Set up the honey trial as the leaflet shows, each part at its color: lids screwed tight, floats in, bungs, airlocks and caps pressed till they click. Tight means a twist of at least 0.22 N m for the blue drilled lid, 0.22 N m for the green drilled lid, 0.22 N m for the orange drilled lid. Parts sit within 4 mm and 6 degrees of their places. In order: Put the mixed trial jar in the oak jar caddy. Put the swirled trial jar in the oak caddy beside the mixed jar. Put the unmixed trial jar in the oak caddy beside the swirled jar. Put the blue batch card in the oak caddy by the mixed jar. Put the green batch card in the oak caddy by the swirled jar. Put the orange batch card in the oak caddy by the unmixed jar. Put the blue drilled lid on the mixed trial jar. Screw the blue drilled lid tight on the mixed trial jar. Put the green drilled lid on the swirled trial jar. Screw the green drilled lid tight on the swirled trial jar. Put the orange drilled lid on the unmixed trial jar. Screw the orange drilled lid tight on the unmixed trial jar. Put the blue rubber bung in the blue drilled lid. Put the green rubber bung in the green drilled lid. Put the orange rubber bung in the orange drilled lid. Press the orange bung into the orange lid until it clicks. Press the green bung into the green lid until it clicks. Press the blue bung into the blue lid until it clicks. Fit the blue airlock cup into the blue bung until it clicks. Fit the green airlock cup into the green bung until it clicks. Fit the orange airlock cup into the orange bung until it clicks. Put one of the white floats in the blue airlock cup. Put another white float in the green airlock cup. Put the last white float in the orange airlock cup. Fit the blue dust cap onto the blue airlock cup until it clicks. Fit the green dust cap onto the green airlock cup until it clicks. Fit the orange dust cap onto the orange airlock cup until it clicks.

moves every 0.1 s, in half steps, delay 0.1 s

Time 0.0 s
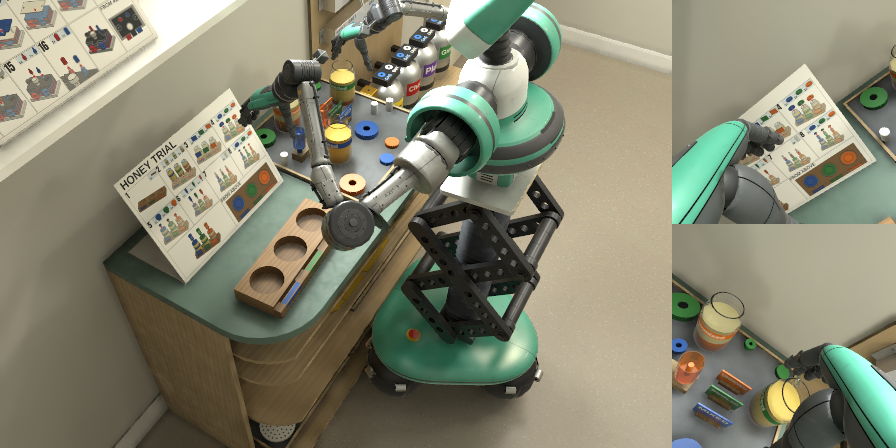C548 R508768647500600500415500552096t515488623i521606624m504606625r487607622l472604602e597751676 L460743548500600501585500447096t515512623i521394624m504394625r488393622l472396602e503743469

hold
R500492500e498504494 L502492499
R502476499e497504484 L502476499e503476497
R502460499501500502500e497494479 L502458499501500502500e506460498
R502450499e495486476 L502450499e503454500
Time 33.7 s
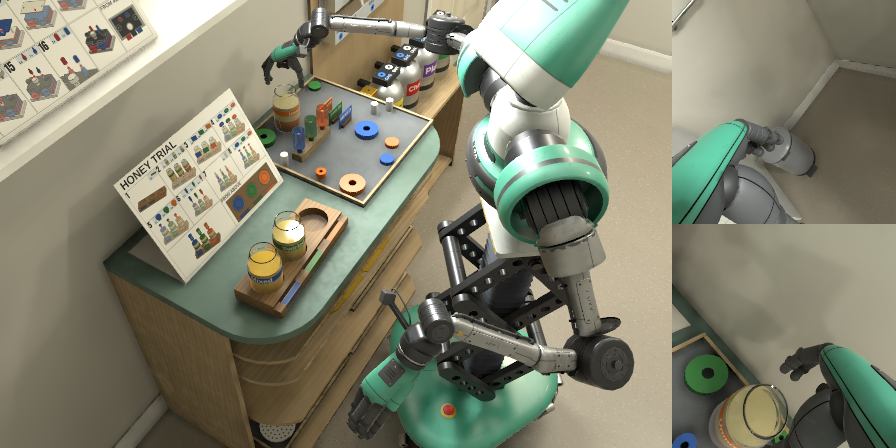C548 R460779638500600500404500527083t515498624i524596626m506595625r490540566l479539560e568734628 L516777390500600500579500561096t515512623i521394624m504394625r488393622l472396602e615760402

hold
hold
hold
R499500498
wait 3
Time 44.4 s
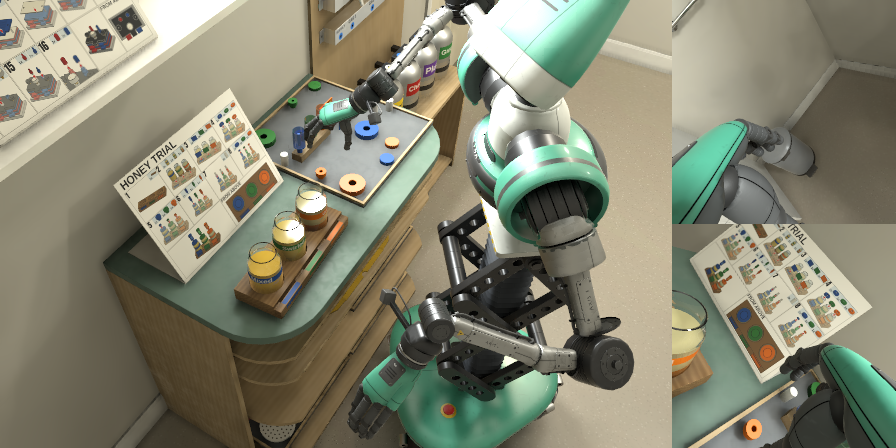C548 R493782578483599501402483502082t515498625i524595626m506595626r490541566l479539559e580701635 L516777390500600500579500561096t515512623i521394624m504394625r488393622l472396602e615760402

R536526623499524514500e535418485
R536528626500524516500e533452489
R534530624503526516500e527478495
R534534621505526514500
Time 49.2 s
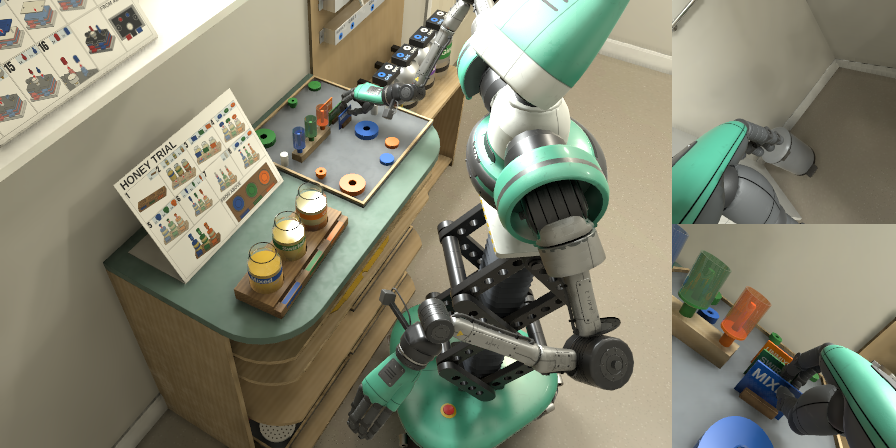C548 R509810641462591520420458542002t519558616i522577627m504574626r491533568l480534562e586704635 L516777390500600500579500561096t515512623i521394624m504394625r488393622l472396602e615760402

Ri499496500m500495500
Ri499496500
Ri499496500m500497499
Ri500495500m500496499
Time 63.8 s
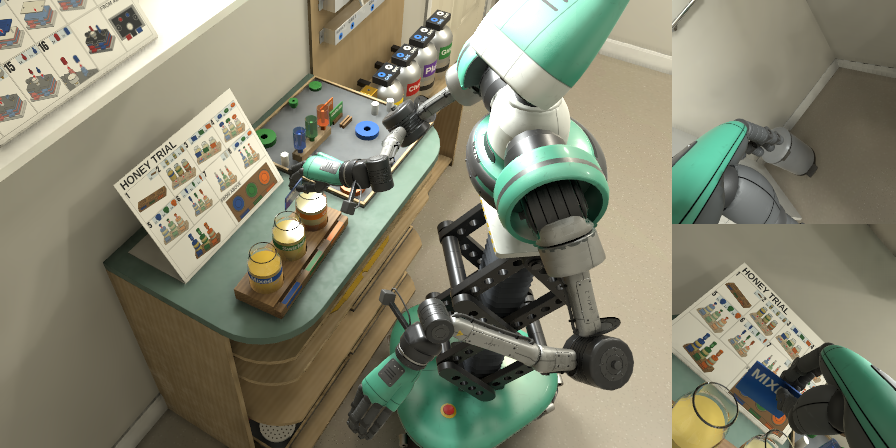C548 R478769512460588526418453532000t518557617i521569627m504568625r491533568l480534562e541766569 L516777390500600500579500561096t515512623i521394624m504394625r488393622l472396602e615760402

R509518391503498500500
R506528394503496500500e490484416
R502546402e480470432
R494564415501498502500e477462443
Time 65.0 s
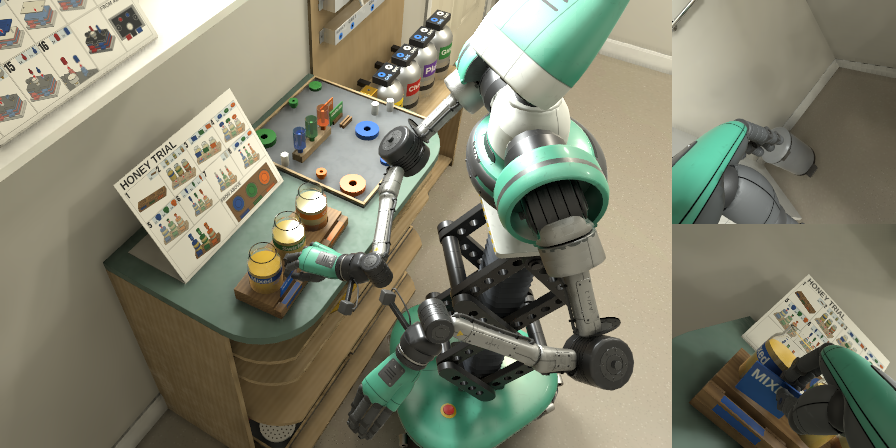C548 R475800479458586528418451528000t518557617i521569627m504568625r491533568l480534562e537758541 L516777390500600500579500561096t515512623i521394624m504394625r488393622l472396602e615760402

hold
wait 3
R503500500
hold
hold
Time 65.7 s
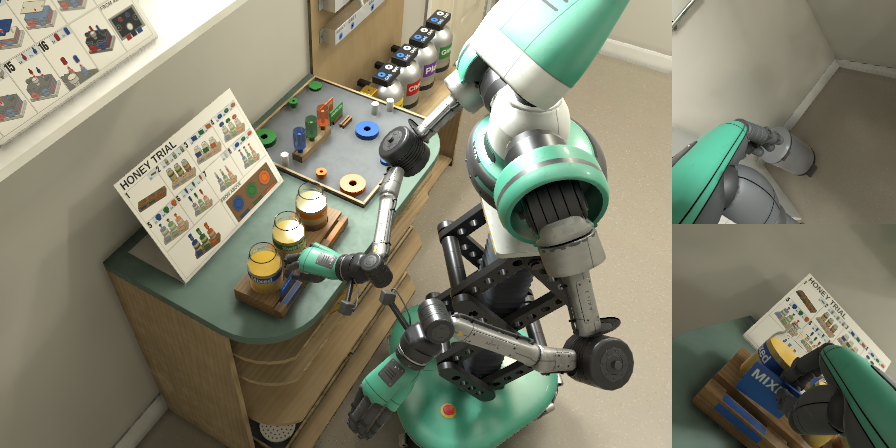C548 R475801479458586527418451529000t518557617i521569627m504568625r491533568l480534562e537758541 L516777390500600500579500561096t515512623i521394624m504394625r488393622l472396602e615760402

hold
R498498501499500496500
R498498501496500493500
R498500501495500494500
R497500503495500494500e489492509
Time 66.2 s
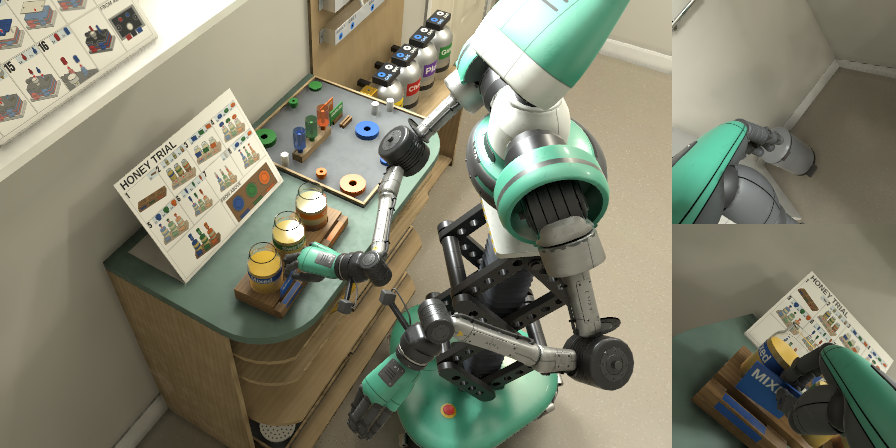C548 R475801479461588526416454529000t518557617i521569627m504568625r491533568l480534562e537758542 L516777390500600500579500561096t515512623i521394624m504394625r488393622l472396602e615760402

R497500503496500493500e485488510
R497500503496498493500e488490508
R498504501
R498506501
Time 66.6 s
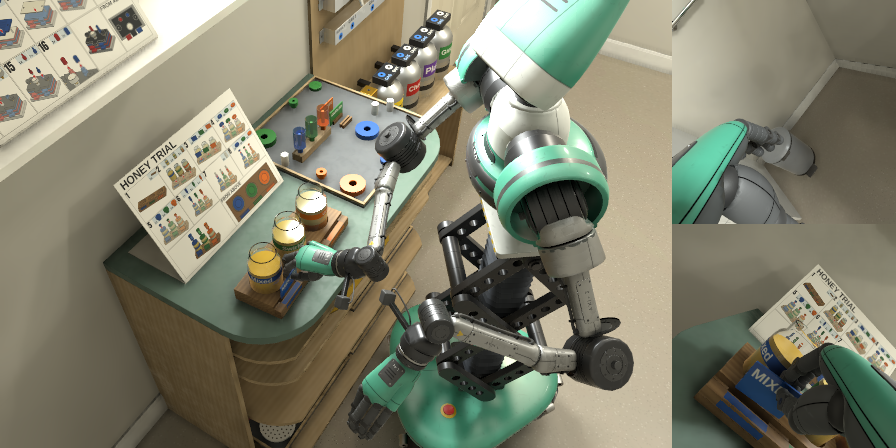C548 R475801479465591523414459530000t518557617i521569627m504568625r491533568l480534562e535756543 L516777390500600500579500561096t515512623i521394624m504394625r488393622l472396602e615760402

R497508503
R493506504
R495510504
R498512501499502498500
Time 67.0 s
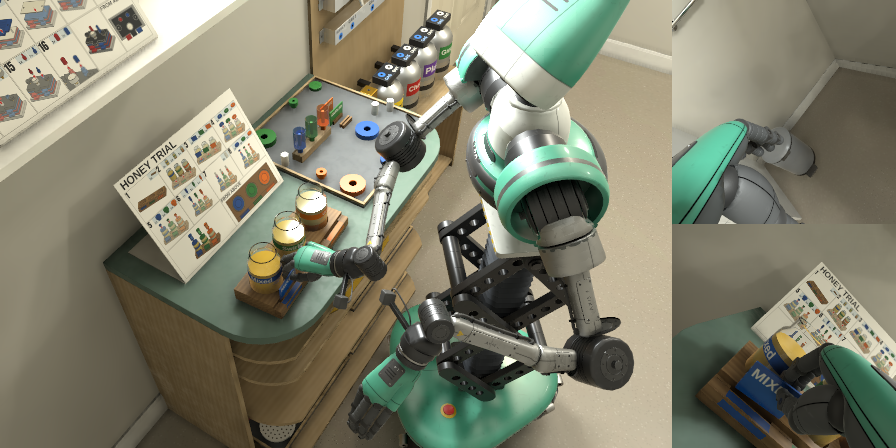C548 R474803480465591523414459530000t518557617i521569627m504568625r491533568l480534562e535757543 L516777390500600500579500561096t515512623i521394624m504394625r488393622l472396602e615760402

R499508496497502497500
R498504494495500497500
R499506498490500501500t501501498m501501500
R500510506484500503500t501500498m501501501e493502525
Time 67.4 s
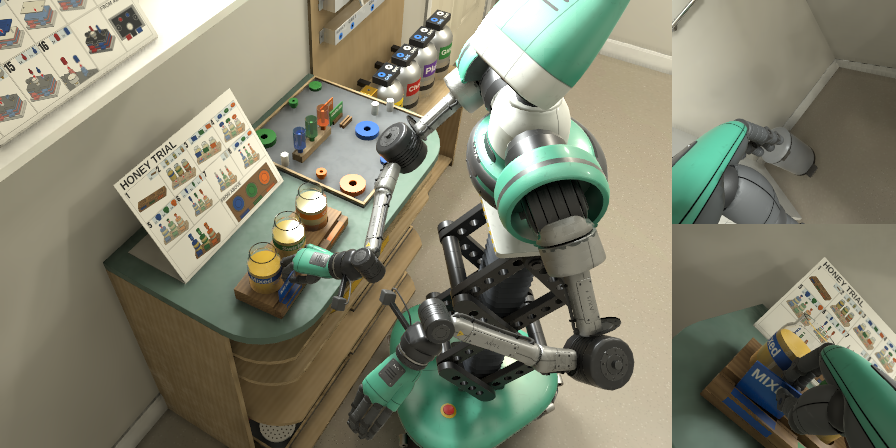C548 R474805479466592520413461532000t518557617i521569627m504568625r491533568l480534562e536757543 L516777390500600500579500561096t515512623i521394624m504394625r488393622l472396602e615760402

R498514510483500502500m501501501e488498529
R498516510486500496500t501501497e491498526
R499516508490500495500t501503497m500501500
R498512504496498495500t501505498
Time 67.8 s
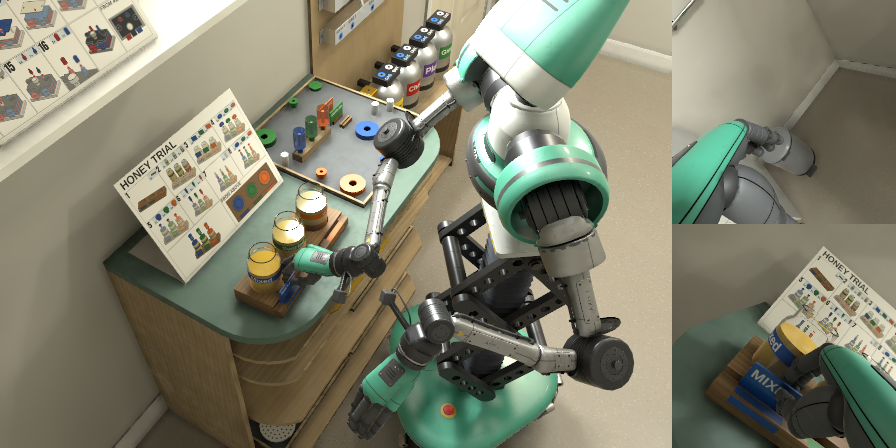C548 R474808480466593510414465536000t519556616i521568627m505569626r491533568l480534562e534757548 L516777390500600500579500561096t515512623i521394624m504394625r488393622l472396602e615760402

R498508501
Rt500506498m499500499
Rt500506498
Rt499506498
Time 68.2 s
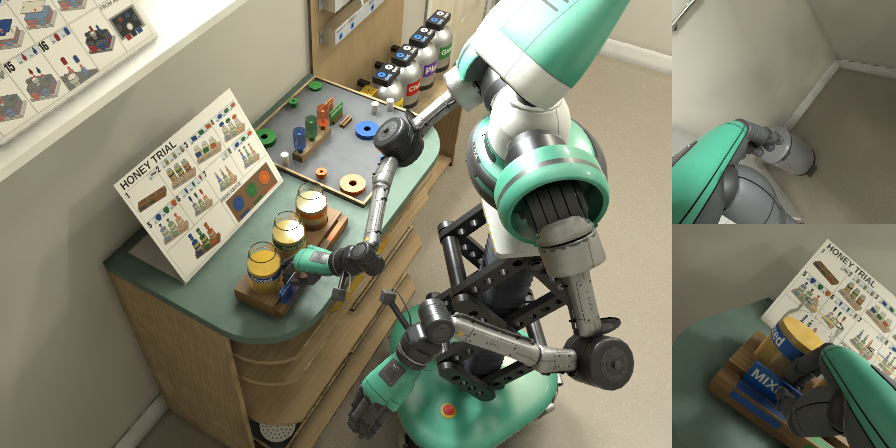C548 R474809480467594509413466536000t519558616i521569627m504569625r491533568l480534562e534758549 L516777390500600500579500561096t515512623i521394624m504394625r488393622l472396602e615760402

Rt497494504i500503500
Rt496483507i500505500
Rt496483507
Rt498485505i500502500m501499500
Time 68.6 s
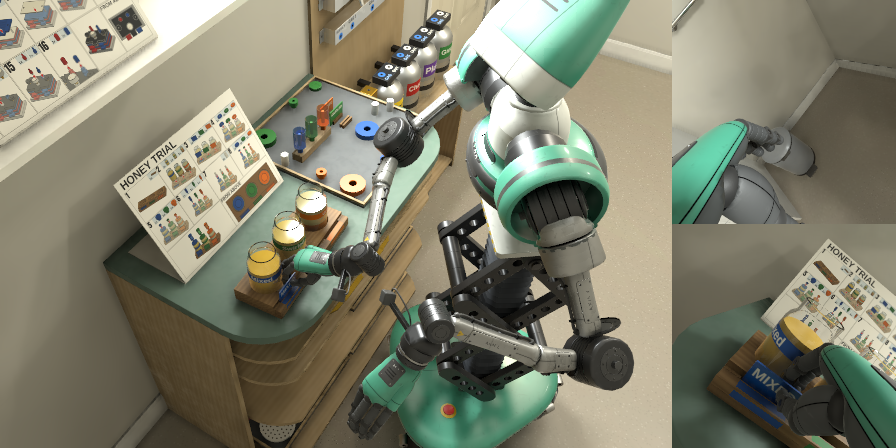C548 R474809480467594509413466536007t516549621i521573627m503568625r491533568l480534562e534758549 L516777390500600500579500561096t515512623i521394624m504394625r488393622l472396602e615760402

R498500501t500496501i500499500m501500500
Rt501502499i500498500m501501501
Rt501505498m501502501
Rt501504499i500499500m501503502
Rm500504501
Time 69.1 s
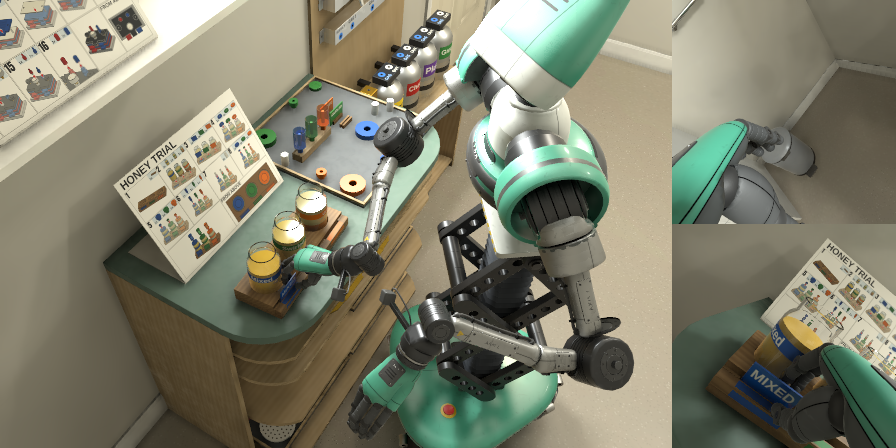C548 R474809481467594509413466536011t516544622i521572627m504568626r491533568l480534562e534758549 L516777390500600500579500561096t515512623i521394624m504394625r488393622l472396602e615760402

hold
Rm499504500
Rm499503499
Rm499502499
Rm499501499
R498496501m500500499
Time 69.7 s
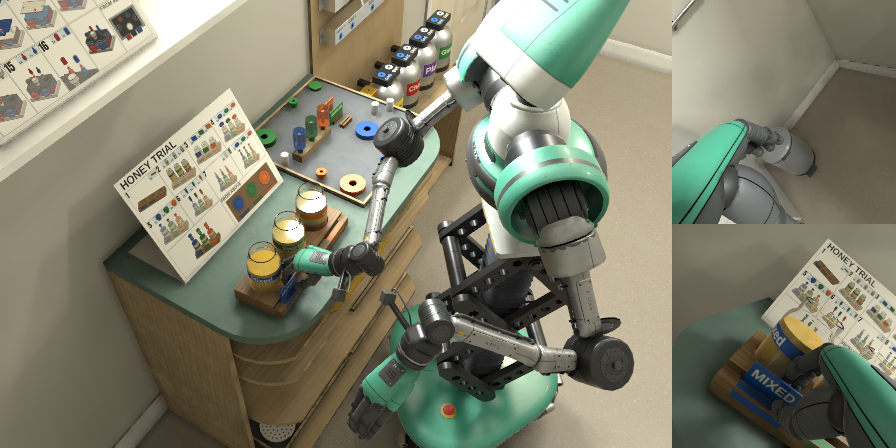C548 R474809480467594509413466536011t516545622i521572627m503569625r491533568l480534562e534758549 L516777390500600500579500561096t515512623i521394624m504394625r488393622l472396602e615760402

R500478500m501499501
R504460499m502499502
R525456492
R547460490t500499501m501500501
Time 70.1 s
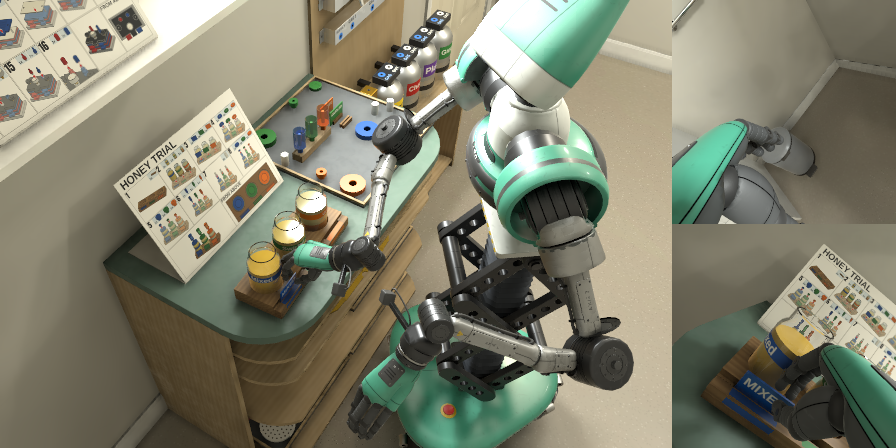C548 R476802480467594509413466536010t516545622i521572627m505569626r491533568l480534562e533757550 L515777390500600500579500561096t515512623i521394624m504394625r488393622l472396602e615760402

R569466512500502500500t500498501i500501499m500501499e501506523
R581476541t500497501m499501499e502512548
R577488576503502500500e508516576
R567496604t499498501e511514597
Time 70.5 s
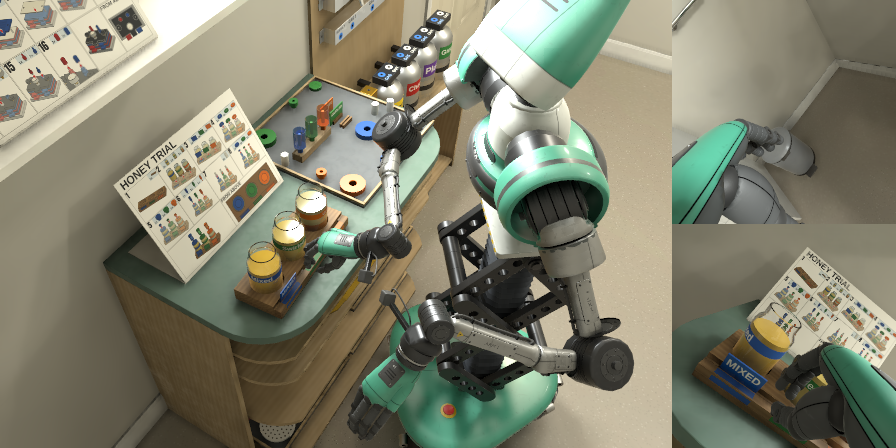C548 R492797488467594509413466537014t516542623i521573626m504569625r491533568l481534562e534759560 L516778390500600500579500561096t515512623i521394624m504394625r488393622l472396602e615760402

R553502618503502500500i500501499e515506612
R543506625e522500616
R534508627504504502500e530488620
R528510629e536478620
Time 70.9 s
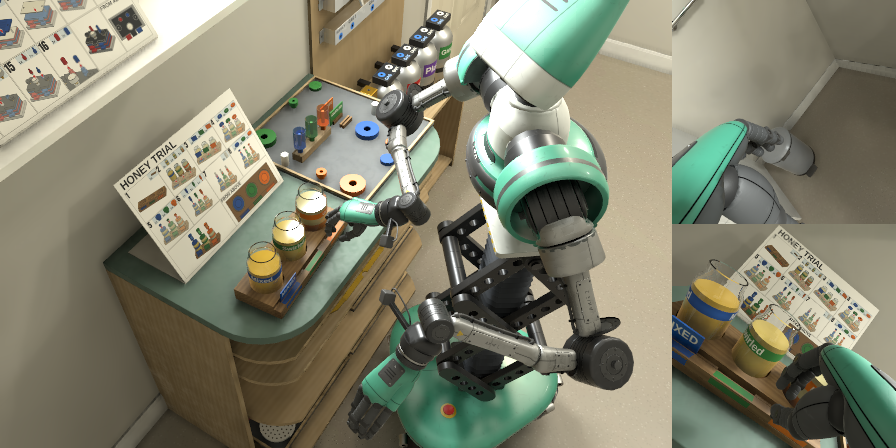C548 R502797514466593511414464537015t515541624i521574625m504569625r491533568l481534562e539759585 L516778390500600500579500561096t515512623i521394624m504394625r488393622l472396602e615760402

R524510631e544466621
R521510630501502502500e553456618
R518506630503502503500e562442613
R515506630e570430604
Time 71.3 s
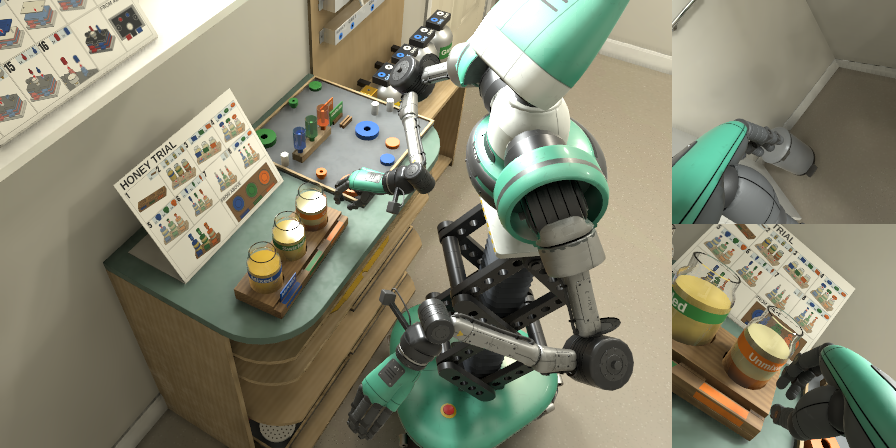C548 R506799543465593512415463538015t515541624i521574625m504569625r491533568l480534562e550749611 L516777390500600500579500561096t515512623i521394624m504394625r488393622l472396602e615760402

R513504630503502500500e576420596
R508502631503504500500e582414582
R506502631501504502500e586408568
R503502631503502503500
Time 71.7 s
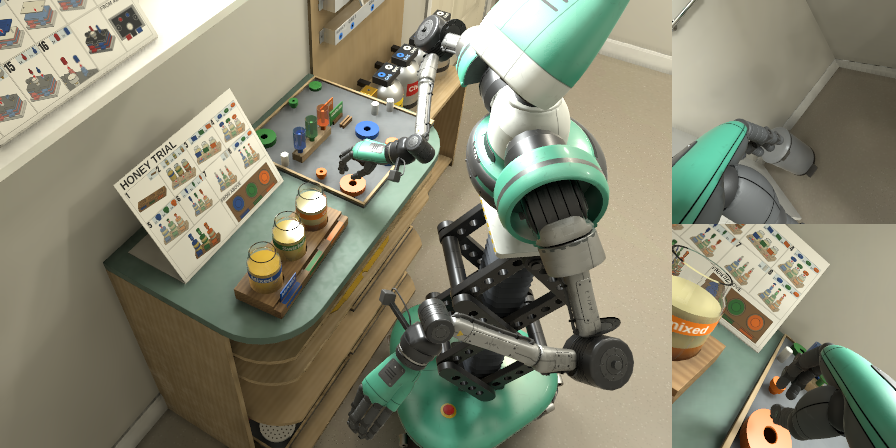C548 R508800571464592514416462539015t515541624i521574625m504569625r491533568l480534562e568730630 L516777390500600500579500561096t515512623i521394624m504394625r488393622l472396602e615760402

R500500630
R496498632501502502500
R493498629501502502500
R491498630501502502500
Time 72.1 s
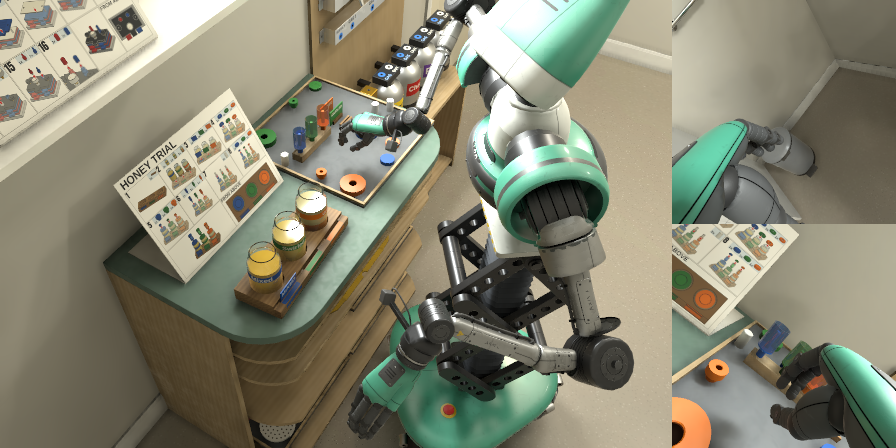C548 R507800599463592516417460539015t515541624i521574625m504569625r491533568l481534562e585712636 L516777390500600500579500561096t515512623i521394624m504394625r488393622l472396602e615760402

R490498631501502502500
R489498630503502503500
R489502627
R492506621501502502500
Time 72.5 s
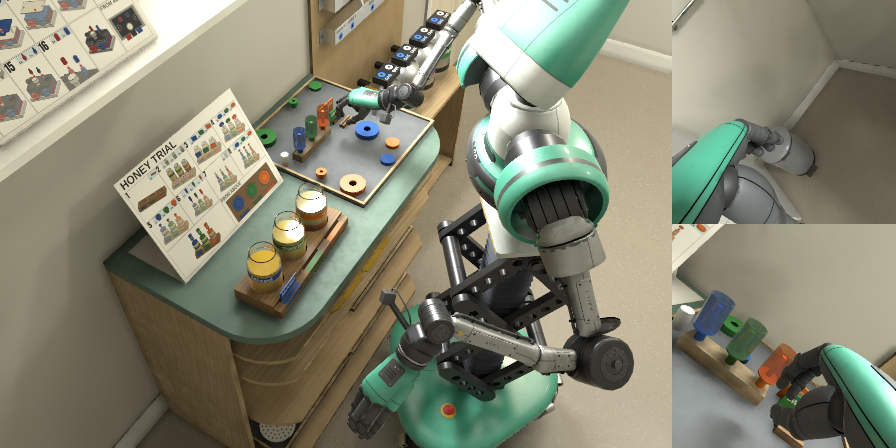C548 R505800628462591517418459539015t515541624i521574625m504569625r491533568l480534562e592703635 L516777390500600500579500561096t515512623i521394624m504394625r488393622l472396602e615760402

R493510599
R495514571501502502500
R497514542
R499512520 L500500500
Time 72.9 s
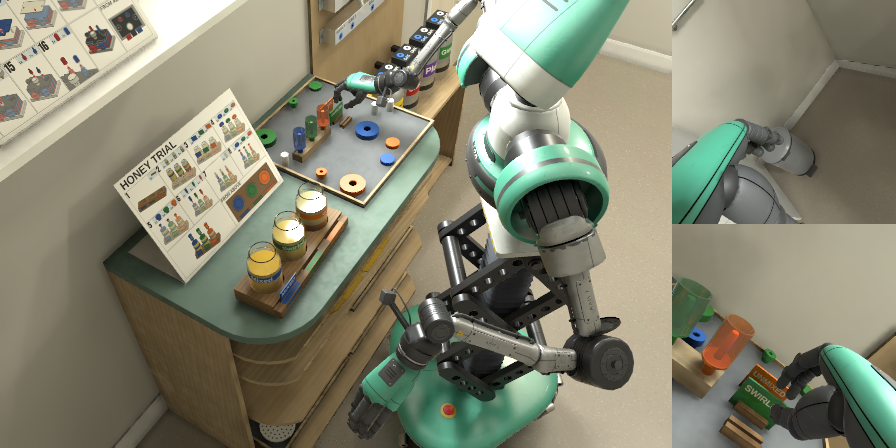C548 R504803645462591518419458540015t515541624i521574625m504569625r491533568l481534562e592703635 L516777390500600500579500561096t515512623i521394624m504394625r488393622l472396602e615760402

R500506506
hold
R500500500
hold
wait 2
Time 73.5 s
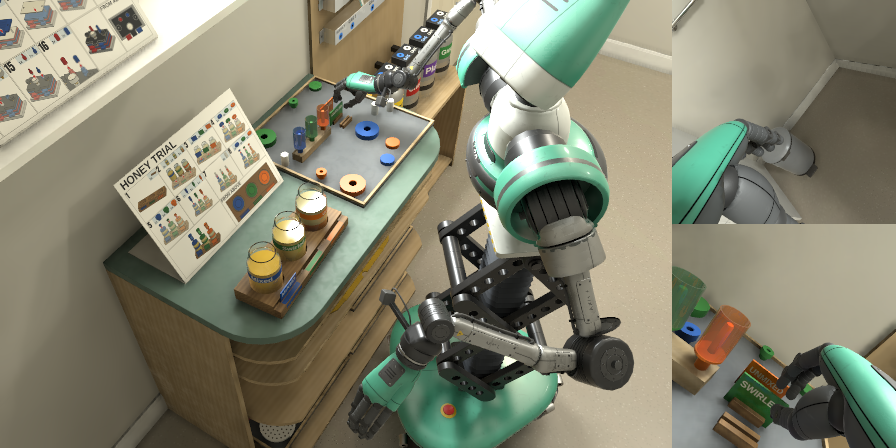C548 R503804645462591518419458540015t515541624i521574625m504569625r491533568l480534562e592704635 L516777390500600500579500561096t515512623i521394624m504394625r488393622l472396602e615760402

R499500498
hold
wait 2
Rt504517492i500509500m500514500
hold
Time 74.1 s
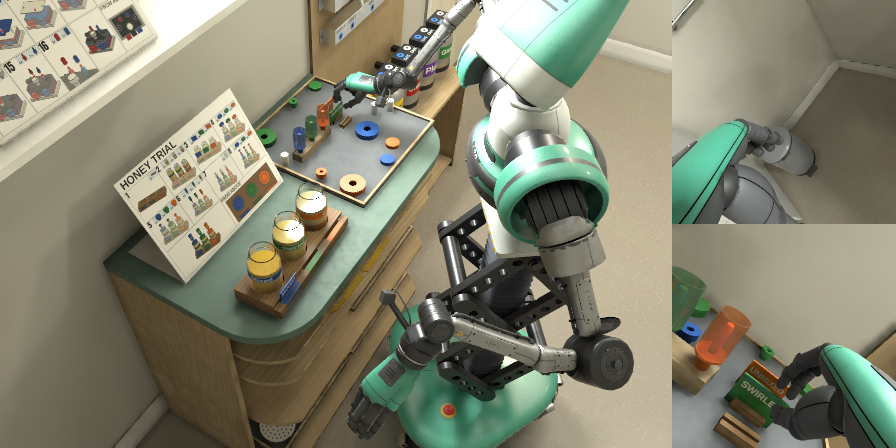C548 R503804645462591518419458540014t516544623i521575625m504572625r491533568l480534562e592704635 L516777390500600500579500561096t515512623i521394624m504394625r488393622l472396602e615760402

hold
hold
hold
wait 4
R499516498500502500500
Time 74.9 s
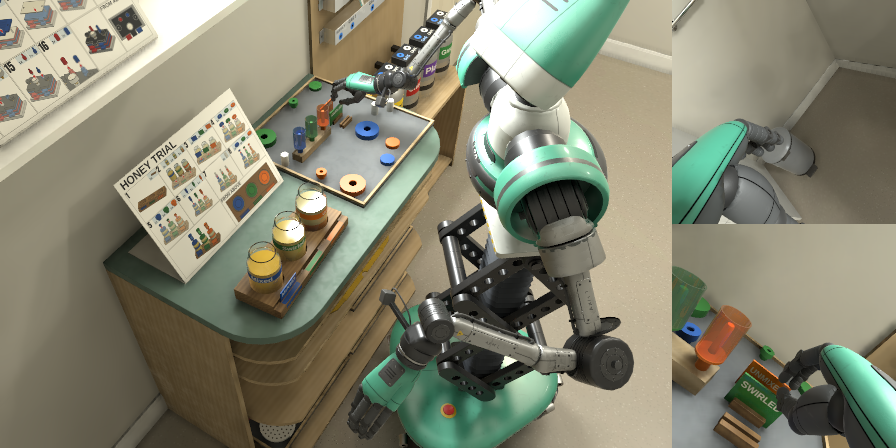C548 R503804645462591518419458540010t519558616i521583625m504583625r491533568l480534562e592704635 L516777390500600500579500561096t515512623i521394624m504394625r488393622l472396602e615760402

R497532497500504500500
R496532498500504500500
R494520502
R497508503
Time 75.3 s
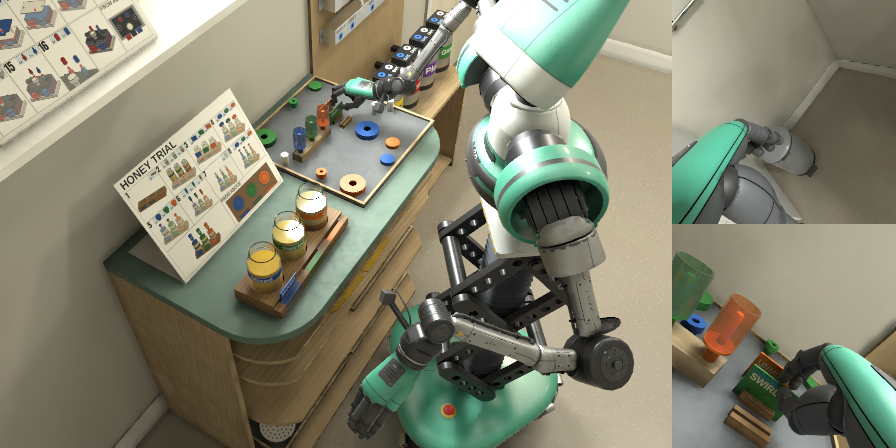C548 R503810645462591519420458542010t519558616i521583625m504583625r491533568l481534562e588708636 L516778390500600500579500561096t515512623i521394624m504394625r488393622l472396602e615760402

R500502500
hold
hold
Ri500495500m500494500
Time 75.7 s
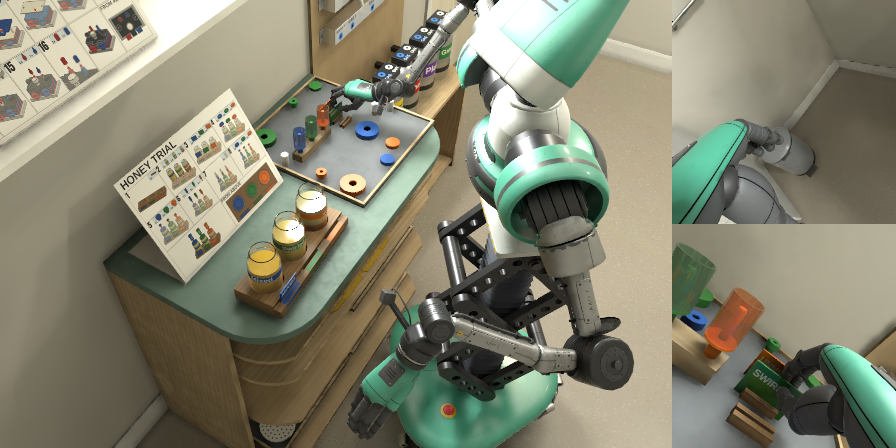C548 R502811645462591519420458542010t519558616i521583625m504583625r491533568l480534562e588709636 L516777390500600500579500561096t515512623i521394624m504394625r488393622l472396602e615760402

Ri501497501m500495501
Ri501497501m500495501
Ri501497501m500495500
Rm500494500
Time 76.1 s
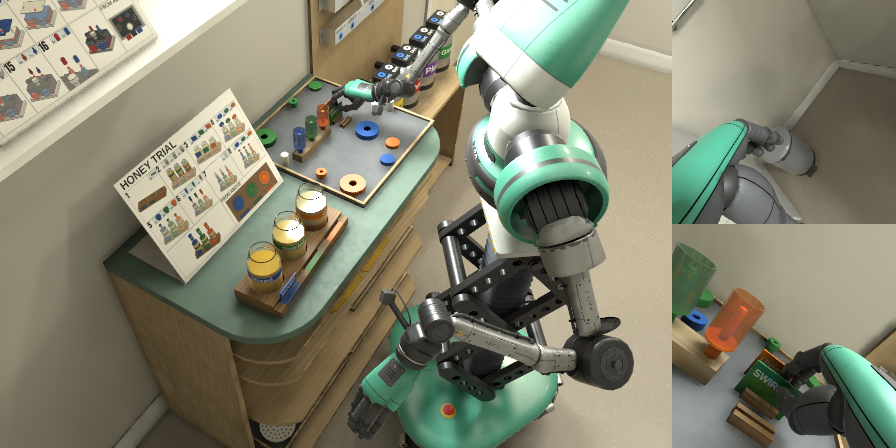C548 R502811645462591519420458542005t519558616i522579626m504577626r491533568l480534562e588709636 L516777390500600500579500561096t515512623i521394624m504394625r488393622l472396602e615760402

Ri500497501m500494500
Ri500497501m500494500
Ri500497501m500496499
Ri500495500
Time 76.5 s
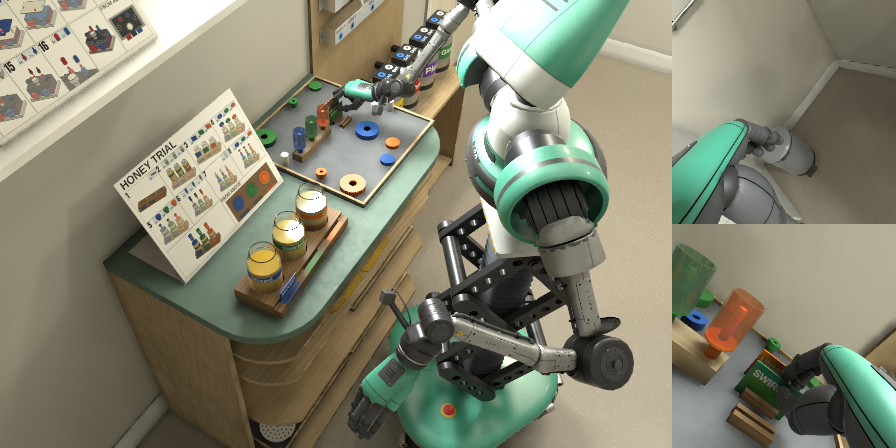C548 R502811645462591519420458542000t519558616i522575627m504570626r491533568l481534562e588708636 L516777390500600500579500561096t515512623i521394624m504394625r488393622l472396602e615760402

Ri499494500m500497499
Ri499494499m501496498
Rt500500499i499493499m501495498
R500496500i500492499
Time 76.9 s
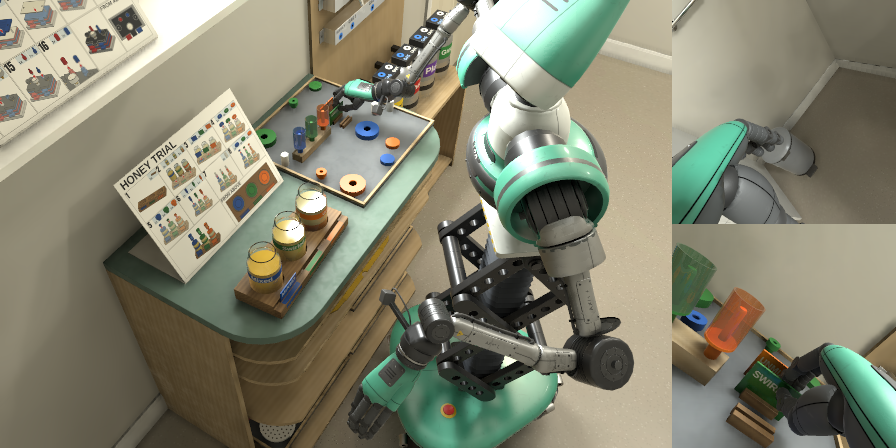C548 R502810645462591519420458542000t519557617i521569627m504568625r491533568l481534562e588708636 L516778390500600500579500561096t515512623i521394624m504394625r488393622l472396602e615760402

R500476500m500496499
R503454497t499503498i500492498m499497500
R523444477e541460496
R539444453e549460492
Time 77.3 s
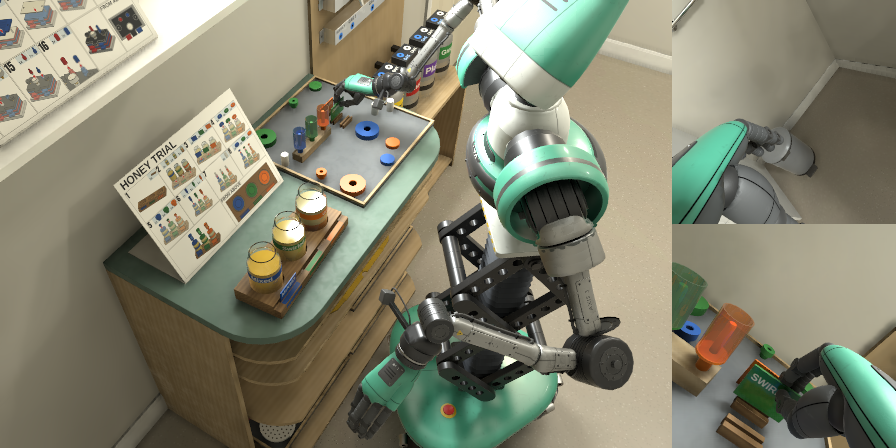C548 R504802643462591519420458542000t518555617i522566626m504567625r491533568l481534562e593703635 L515777390500600500579500561096t515512623i521394624m504394625r488393622l472396602e615760402

R531442433503500500500
R513444417503498500500t501505498m501503500
R489448409t502506498m501505500
R472454407502498499500m502505500
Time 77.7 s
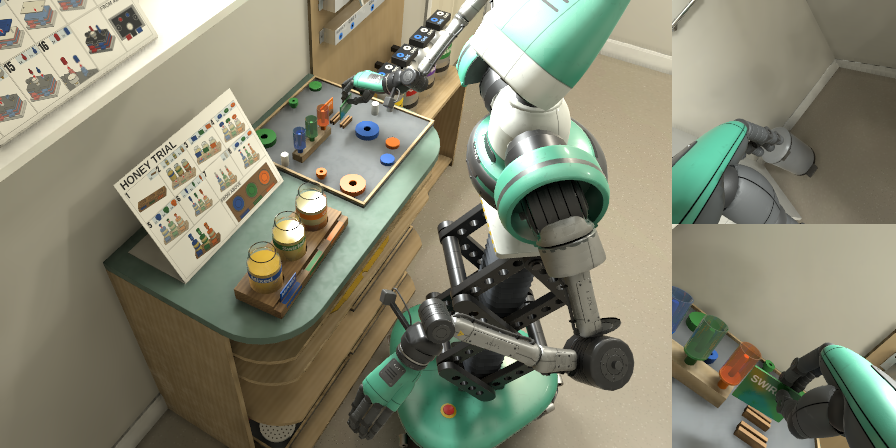C548 R507790626462590521420457541000t519556617i522566626m504570625r491533568l480534562e599697634 L516777390500600500579500561096t515512623i521394624m504394625r488393622l472396602e615761402

R461458410503498500500t502506498
R456460411503498500500t501506498m500499500
R449462412503498500500m499497500
R446464411503498500500
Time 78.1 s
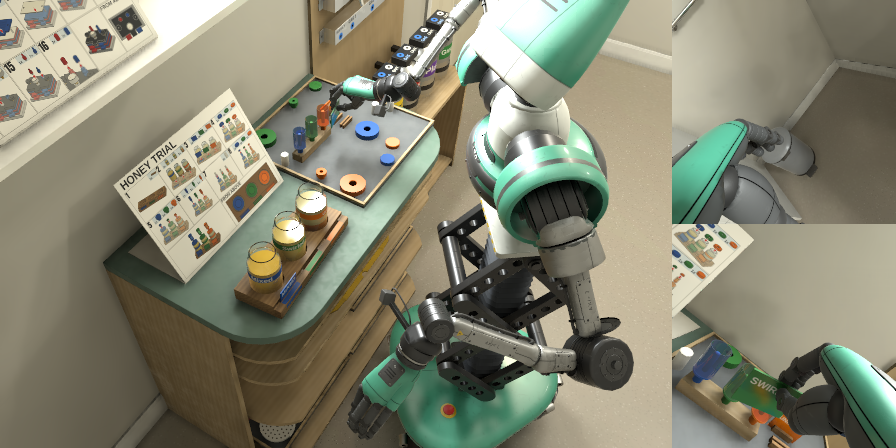C548 R498781607462590522419456539000t519557617i522568626m505572626r491533568l481534562e591704635 L516777390500600500579500561096t515512623i521394624m504394625r488393622l472396602e615761402

R448468410503496500500
R451470407
R457472405501498502500
R460472402503498500500
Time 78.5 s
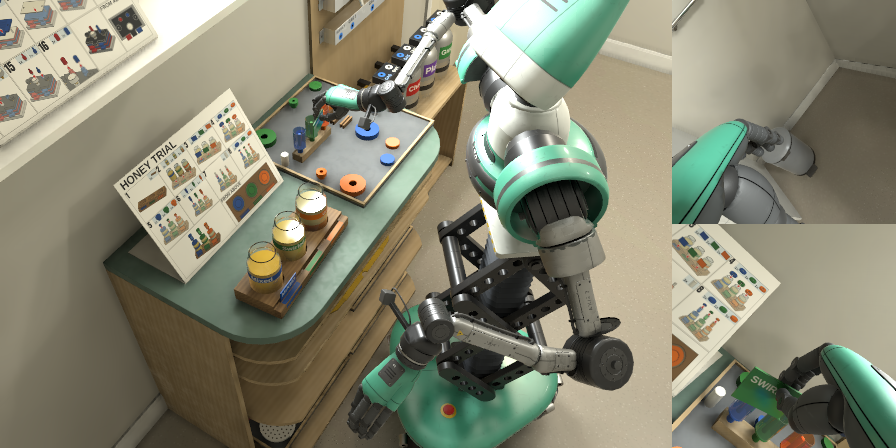C548 R487775587461589523419455537000t519557618i522568627m504571626r491533568l481534562e574718634 L516777390500600500579500561096t515512623i521394624m504394625r488393622l472396602e615761402

R467476399503498500500
R473478396e404556451
R481482397504498502500e405550440
R487484394e410548430
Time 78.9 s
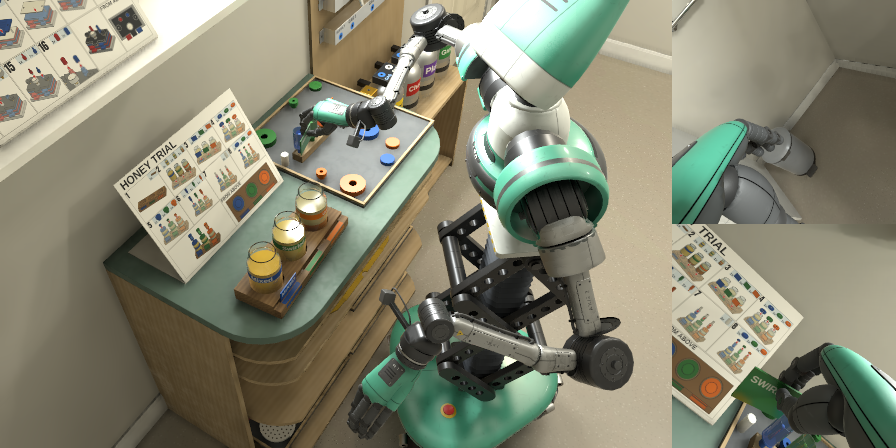C548 R481770565460589524418454534000t519557618i522568627m504571626r491533568l481534562e553731623 L516777390500600500579500561096t515512623i521394624m504394625r488393622l472396602e615760402

R496490392503498500500e417546421
R501492392e425540414
R508496397501498502500e436534415
R513498403501496502500e460554412
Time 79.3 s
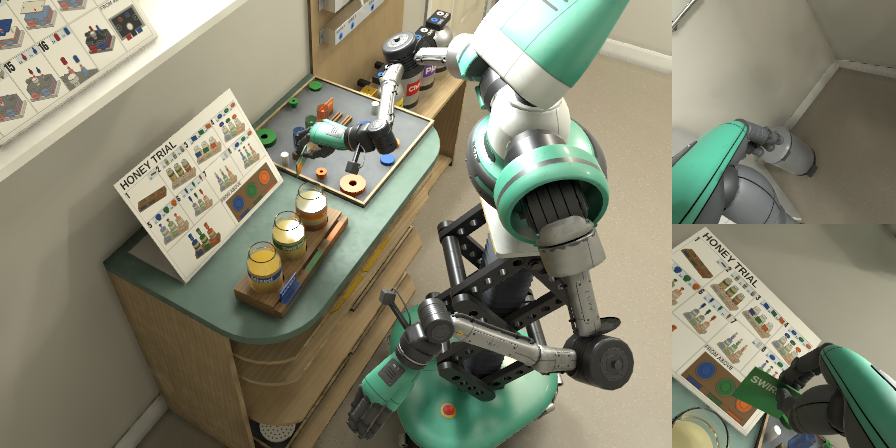C548 R481768542460588525418453533000t519557618i522568627m504571626r491533568l480534562e537740605 L516778390500600500579500561096t515512623i521394624m504394625r488393622l472396602e615760402

R513498414501496502500e507608408
R513504438503500500500e537618415
R511508455e535584427
R509504455501500502500e524554436
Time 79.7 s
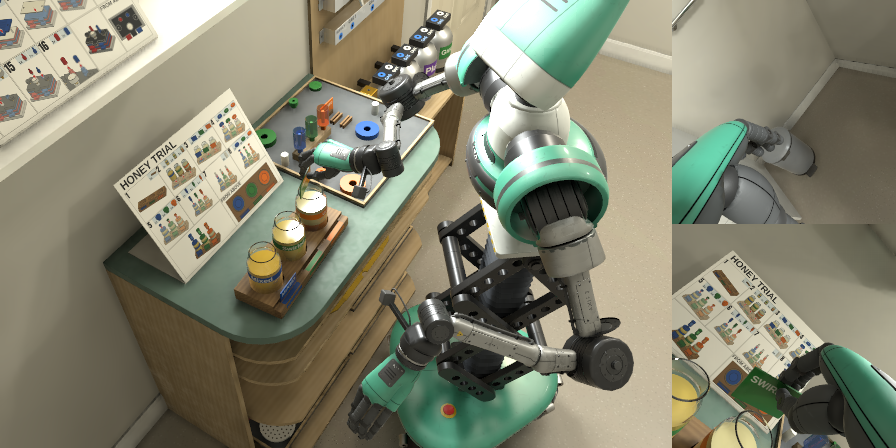C548 R484768526460588526418453531000t519557618i522568627m504571626r491533568l481534562e540760587 L516777390500600500579500561096t515512623i521394624m504394625r488393622l472396602e615760402

R510510438501498502500e517544429
R514520416501498502500e516538412
R516536409503498503500e524536412
R514554422503498503500e526528432
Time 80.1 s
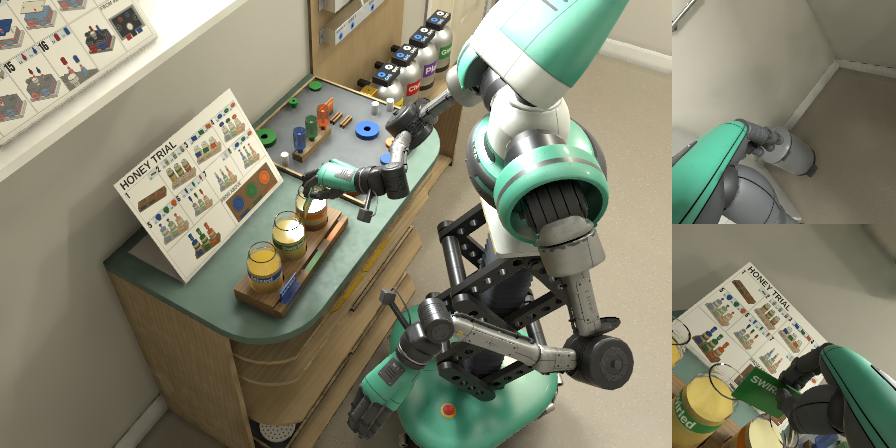C548 R487773510459587527418452530000t519557618i522568627m504571626r491533568l481534562e545769569 L516777390500600500579500561096t515512623i521394624m504394625r488393622l472396602e615760402

R511576448503498500500e524520463
R504594478e526518493
R502594496498498501500
R500580503
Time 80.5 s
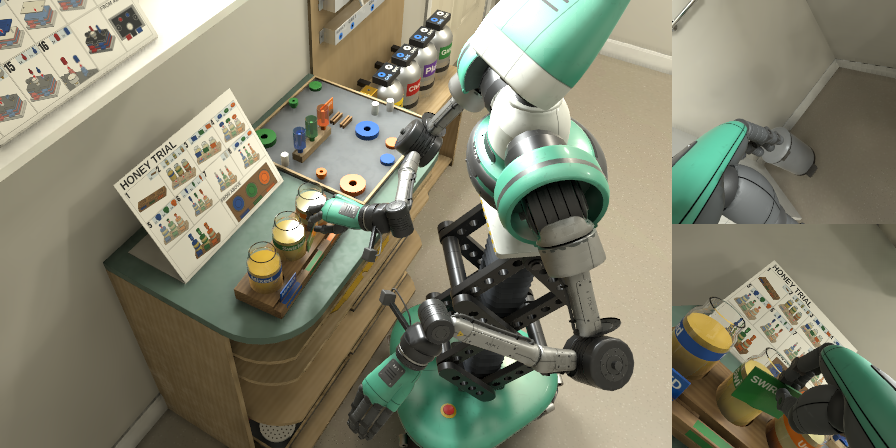C548 R488791503458586528418451529000t519557618i522568627m504571626r491533568l481534562e550773565 L516777390500600500579500561096t515512623i521394624m504394625r488393622l472396602e615760402

R501558502
R502534499
R500516500
hold
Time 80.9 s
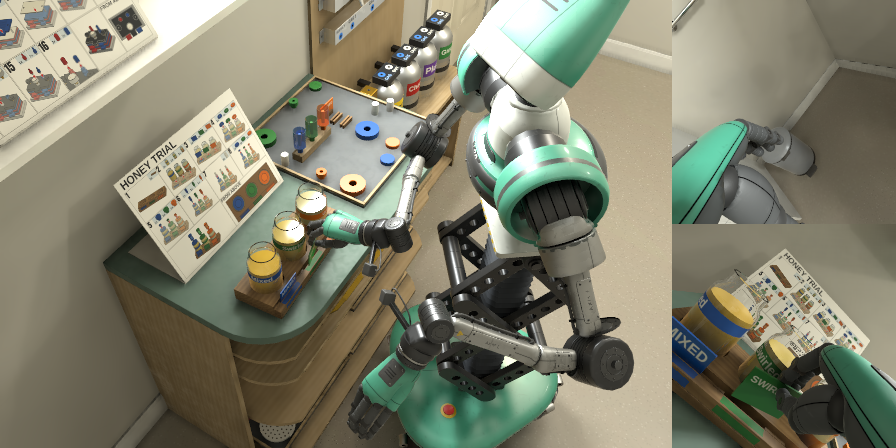C548 R488800503458586528418451529000t519557618i522568627m504571626r491533568l480534562e553774565 L516778390500600500579500561096t515512623i521394624m504394625r488393622l472396602e615760402

hold
hold
hold
R499500498500504500500
R499500498500510500500
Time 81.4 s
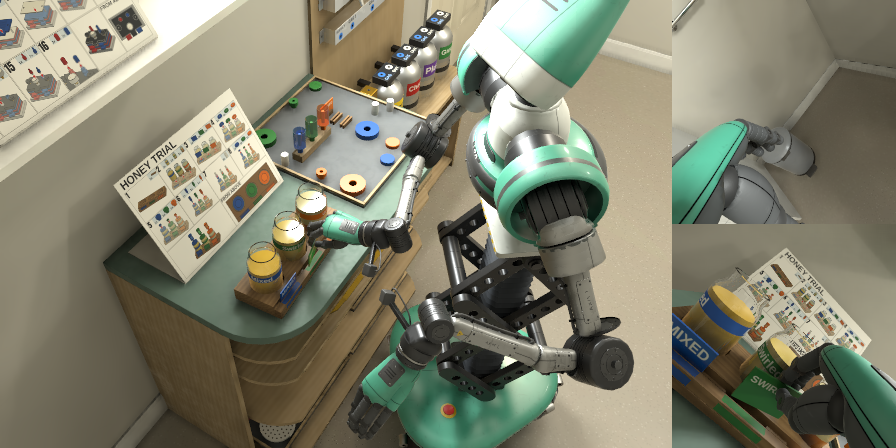C548 R488800503458586528418451529000t519557618i522568627m504571626r491533568l481534562e553774565 L516778390500600500579500561096t515512623i521394624m504394625r488393622l472396602e615760402

R499500498500512500500
R499500498500510500500
R497500497498510501500
R499500498498512501500
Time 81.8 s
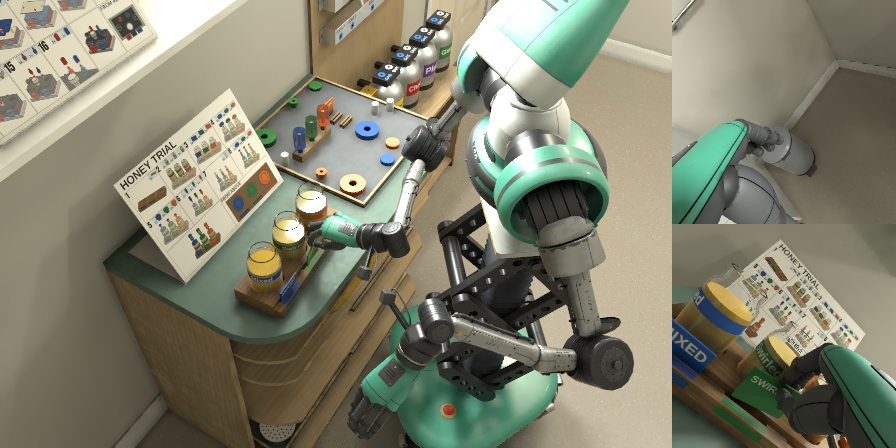C548 R488801503460586531420451535000t519557618i522568627m504571626r491533568l481534562e553774560 L516778390500600500579500561096t515512623i521394624m504394625r488393622l472396602e615760402

R499500498500512500500
R499500498500510500500
R497500497498510501500
R499500498500510503500
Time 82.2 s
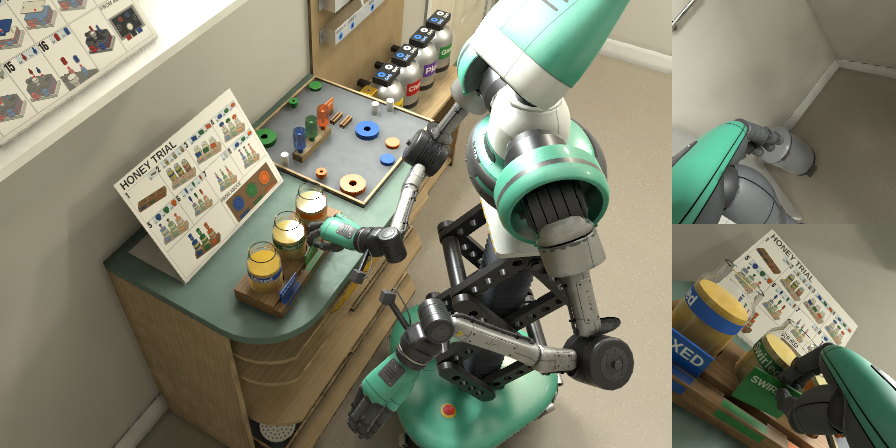C548 R487801503463586533424451542000t519557618i522568627m504571626r491533568l481534562e553774556 L516778390500600500579500561096t515512623i521394624m504394625r488393622l472396602e615760402

R497504500
R497506500500502500500
R495508504
R494506505
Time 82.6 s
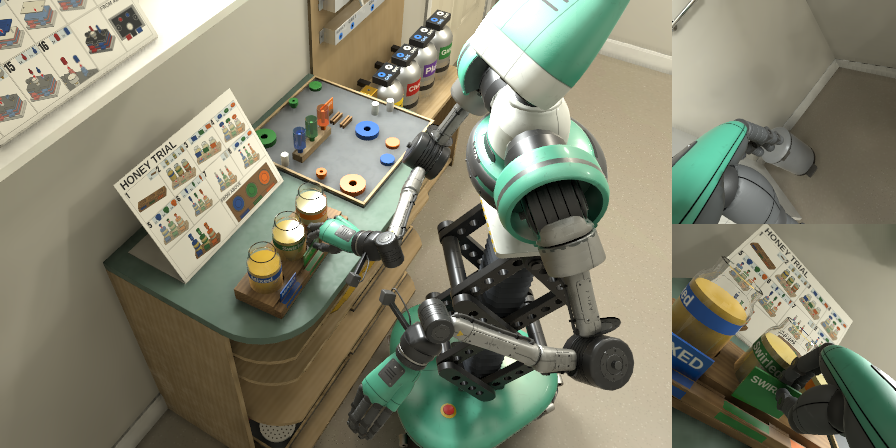C548 R487802502463586535426450545000t519557618i522568627m504571626r491533568l481534562e553774555 L516778390500600500579500561096t515512623i521394624m504394625r488393622l472396602e615760402

R495510504499500498500
R497512500
R499508496497500497500t500500498m499495499
R499504496496500498500m499494498
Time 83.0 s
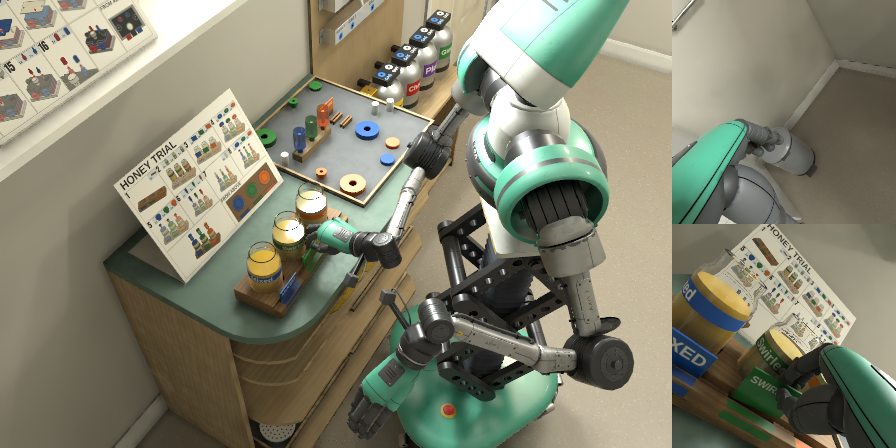C548 R486804503464587534426451546000t519557618i522568627m504571626r491533568l480534562e553774554 L516778390500600500579500561096t515512623i521394624m504394625r488393622l472396602e615760402

R500506500490500501500t500499497m499493498e499500508
R502510506484500503500t501503496m500494498
R501512507483500502500t502506496
R501514507486500499500t502507498m501497499
